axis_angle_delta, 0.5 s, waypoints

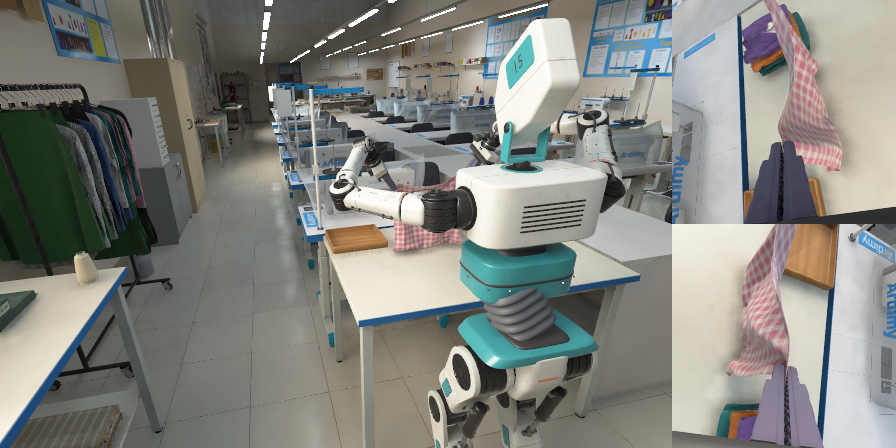R 629 -156 313, 37 36 -86, 92 0 39, 2. L 630 157 309, 32 -58 -75, -92 1 -40, 2. Base. Camera -775 651 743, 91 -16 -37, -19 -98 -5

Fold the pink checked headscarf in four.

right position: -5.1 0.0 -4.6; rotation: -0.40 0.88 -0.27 2.3; gripper: 0.5
left position: -5.1 0.1 -4.5; rotation: 0.11 0.99 0.12 2.5; gripper: 0.3
base: 0.0 0.0 0.0
